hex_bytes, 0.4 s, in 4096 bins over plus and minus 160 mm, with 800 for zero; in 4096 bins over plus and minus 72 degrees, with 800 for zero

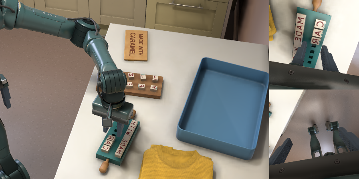R -326 796 680, 0 100 0, -80 0 -60, 110. L -29 1055 848, 0 100 0, -93 0 36, 34. Camera 1120, 3 72 70, 100 -4 0

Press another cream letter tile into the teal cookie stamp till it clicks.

8007FE80080080080000040575176E7FF8047B5B20
